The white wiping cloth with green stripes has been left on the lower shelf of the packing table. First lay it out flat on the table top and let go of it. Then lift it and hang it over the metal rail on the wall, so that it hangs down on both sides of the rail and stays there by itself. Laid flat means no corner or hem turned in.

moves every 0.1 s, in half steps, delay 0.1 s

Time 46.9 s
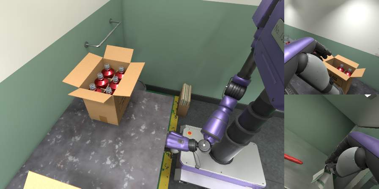C548 R539796384449585516419447524004t524576716i538594721m507618717r478602713l452605691e672696449 L514595237431556547569532565168t526519716i537318718m507317719r478316713l451319680e635678236

R504494500499498502500
R508492502498496503500e492504523
R514490508496494507500e494508543
R519486511493490508500e502510557
R526482515491488508500e524514567
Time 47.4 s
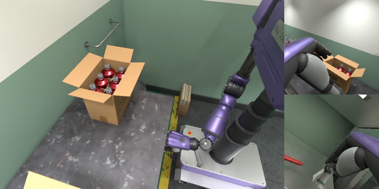C548 R541795384446583512420445523004t524576716i538594721m507618717r478602713l452605691e673698454 L514595237431556547569532565168t526519716i537318718m507317719r478316713l451319680e635679236

R531476518487484511500e533514579
R540472523483480513500
R542468527479478516500
R546468529476476514500
R544468528472474512500
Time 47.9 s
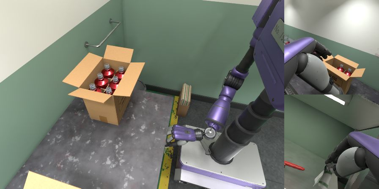C548 R550787389438578490422440517003t523576716i538594721m507618717r478602713l452605691e684701479 L514595237431555547569532565168t526519716i537318718m507317719r478316713l451319680e635679236

R544466528470472508500
R543466529470472504500
R540466530469472501500t506527489
R540466527469470498500
R537464528472472493500
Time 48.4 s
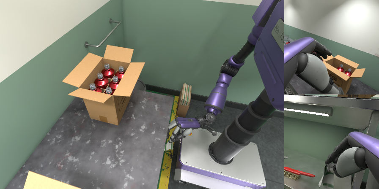C548 R562777394443569455420442513003t523576716i538594721m507618717r478602713l452605691e687696513 L514595237431555547569532565168t526519716i537318718m507317719r478316713l451319680e635679236

R534458529474474490500
R531446527476478489500
R528436528481482489500e477454584
R527422525486488488500e489456576
R525412526489492487500
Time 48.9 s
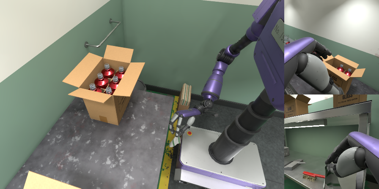C548 R572763400461562432412453507003t523577716i538594721m507618717r478602713l452605691e684685539 L514595237431555547569532565168t526519716i537318718m507317719r478316713l451319680e635679236

R521398524490498490500
R517390526493502492500e506458559
R517386523495504493500e490454559
R515386522495506493500e483452555
R515388522497506494500e481454549
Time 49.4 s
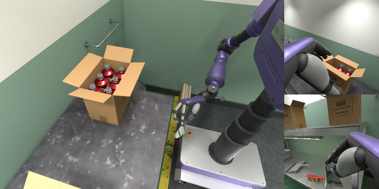C548 R578735407467563430407464511003t523577716i538594721m507618717r478602713l452605691e687672557 L514595237431555547569532565168t526519716i537318718m507317719r478316713l451319680e635679236

R514390520497506494500e480458544
R506394513496510495500e478474527
R498402503498514496500e476492505
R488414493498520499500e475518479
R478422485496526502500e473542450
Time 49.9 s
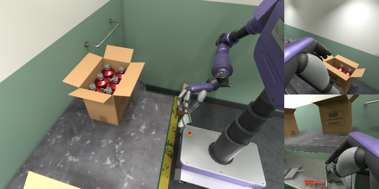C548 R579707412463565434407471523003t523577716i538594721m507618717r478602713l452605691e684664566 L514595237431555547569532565168t526519716i537318718m507317719r478316713l451319680e635679236

R468436475498530503500
R462444469501534505500
R462454466502534508500
R463464467500532507500e467568380
R468470472501528505500
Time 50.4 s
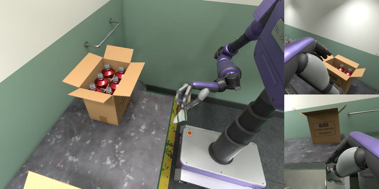C548 R568692407444564448419468549003t523577716i538594721m507618717r478602713l452605691e679682542 L514595237431556546569531565168t526519716i537318718m507317719r478316713l451319680e635678236

R473476478502522504500
R482482483501516503500
R490490490501510503500
R496494495
R499498497
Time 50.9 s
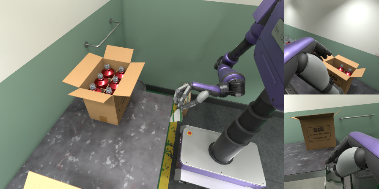C548 R562687404435563459429466561003t523577716i538594721m507618717r478602713l452605691e675693520 L514595237431556546569532565168t526519716i537318718m507317719r478316713l451319680e635678236

hold
R503498499499500502500
R503498499
hold
hold
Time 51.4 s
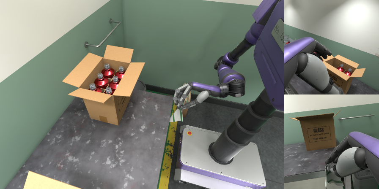C548 R562687404434563458429466561003t523577716i538594721m507618717r478602713l452605691e675693520 L514595237431556547569532565168t526519716i537318718m507317719r478316713l451319680e635678236

hold
hold
hold
hold
hold
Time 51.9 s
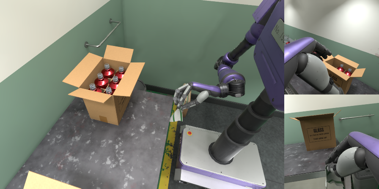C548 R562687404434563458429466561003t523577716i538594721m507618717r478602713l452605691e675693520 L514595237431556547569532565168t526519716i537318718m507317719r478316713l451319680e635678236

hold
hold
hold
hold
hold
hold
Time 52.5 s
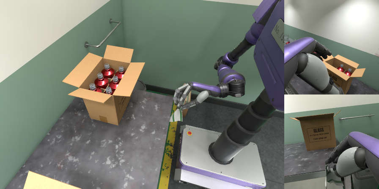C548 R562687404434563458429466561003t523577716i538594721m507618717r478602713l452605691e675693520 L514595237431556547569532565168t526519716i537318718m507317719r478316713l451319680e635678236

hold
hold
R497500501
R489498503498502499500
R479498504498504496500e473498494
R470498508498506496500e468498488
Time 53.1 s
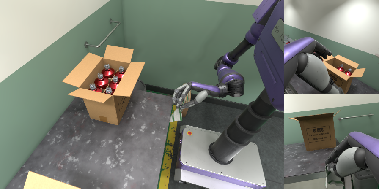C548 R560687404434563458429467562003t523577716i538594721m507618717r478602713l452605691e675693520 L514595237431556547569532565168t526519716i537318718m507317719r478316713l451319680e635678236

R460496509496508495500e467498486
R457496510494508494500e465498485
R455494514494506494500e464496491
R454496515494504494500e466494499
R455496514494502494500e465488505
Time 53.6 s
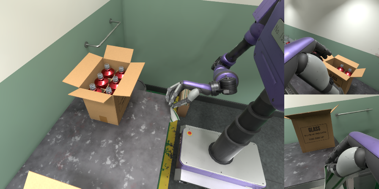C548 R548686407436564459431475568003t523577716i538594721m507618717r478602713l452605691e668693516 L514595237431556546569532565168t526519716i537318718m507317719r478316713l451319680e635678236

R457496515494500494500e466486511
R457496515496498495500e467486513
R458496513496498495500e463486516
R456498509494494494500
R454496504494490494500
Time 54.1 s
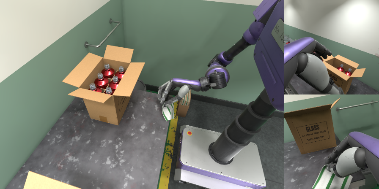C548 R536686410441566453428483568003t523577716i538594721m507618717r478602713l452605691e661690518 L514595237431556546569532565168t526519716i537318718m507317719r478316713l451319680e635679236

R455496497494484494500
R458494490496478495500e450462547
R458496485497472494500
R457494482497470494500
R458494481496470495500
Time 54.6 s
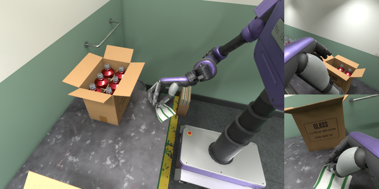C548 R525687407455567441417491554002t523577716i538594721m507618717r478602713l452605691e649682528 L514595237431555546569532565168t526519716i537318718m507317719r478316713l451319680e635679236

R461494480496470495500
R462494485497474494500e439444539
R468492488498480496500e444448530
R480492491498486499500e460462518
R490494494498492499500
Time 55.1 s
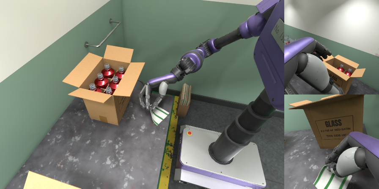C548 R514686401478567429404499529002t522577716i538594721m507618717r478602713l452605691e634668539 L514595237431556546569532565168t526519716i537318718m507317719r478316713l451319680e635679236

R497496498500498500500
hold
hold
hold
hold
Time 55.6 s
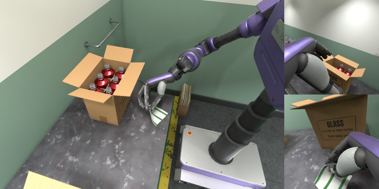C548 R513685400480567428404500527002t522577716i538594721m507618717r478602713l452605691e631666540 L514595237431556547569532565168t526519716i537318718m507317719r478316713l451319680e635678236

hold
R504500500
hold
hold
hold
R499498497t507520492i498481493m500501500r500503500l499502500
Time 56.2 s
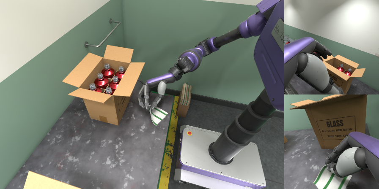C548 R513686400480567428404500527002t522577716i538594721m507618717r478602713l452605691e632666540 L514595237431556547569532565168t526519716i537318718m507317719r478316713l451319680e635678236

R495496497t505495499i499503498m500505501r499513501l499513501
R490492497t504469502i499526499m500510502r500518500l500516501
R486486497t504458503i499534500m500511502r500522499l500522500
R487472499t501464502i499522499l501515499
R495462501502498504500t500484500i500512499r500510500l500510499
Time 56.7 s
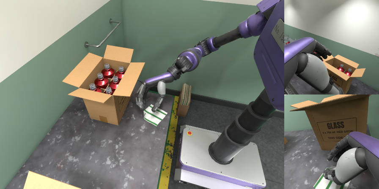C548 R510684400480567428404500527057t526543718i537623721m507629719r478625713l452628692e630665539 L514595237431556547569532565168t526519716i537318718m507317719r478316713l451319680e635678236

R510460506507496511500l500504499
R522464510513496521500
R536474514520492530500e515490530
R548486516527488534500
R552492518529484533500
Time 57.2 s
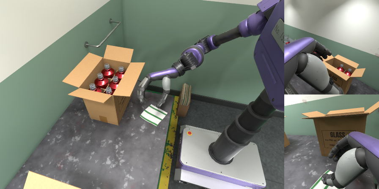C548 R514675404470571437405479521070t526533717i537630720m507630719r478631713l452634691e630663543 L514595237431556547569532565168t526519716i537318718m507317719r478316713l451319680e635678236

R555496517533482531500
R553496516535482527500
R553496516535480523500e500458548
R553498516536478518500e491444552
R550498517535478515500e485438551
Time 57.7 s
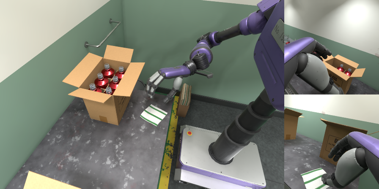C548 R527673410457579456414450495071t526533717i537630720m507631719r478631713l452634691e637659553 L514595237431556547569532565168t526519716i537318718m507317719r478316713l451319680e635678236

R547498515533478510500
R540498514531480506500
R529498510521486503500
R518500505513490498500
R511500501506494497500
